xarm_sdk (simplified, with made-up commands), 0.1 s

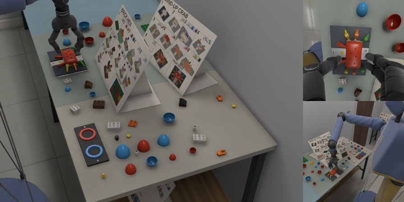R 593 46 882, 1 1 -100, 90 -44 1, 66, tips 0 -45 176, 15 44 177, -15 44 178. Base. Camera -354 -1361 1999, 55 51 -66, 68 -73 1
arm.set_servo_cartesian([593.2, 46.2, 882.1, 179.6, -0.9, 64.0])
arm.set_gripper_position(371)
arm.move_thumb(0.0, -45.2, 176.4)
arm.move_index(15.2, 43.6, 177.5)
arm.move_middle(-15.2, 43.9, 177.7)
base.move(0.0, 0.0, 0.0)

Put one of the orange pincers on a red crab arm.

arm.set_servo_cartesian([593.4, 46.0, 886.1, 179.8, -0.8, 64.0])
arm.set_gripper_position(374)
arm.move_thumb(0.0, -45.2, 176.5)
arm.move_index(15.2, 43.7, 177.5)
arm.move_middle(-15.2, 44.1, 177.8)
base.move(0.1, 0.0, 0.0)
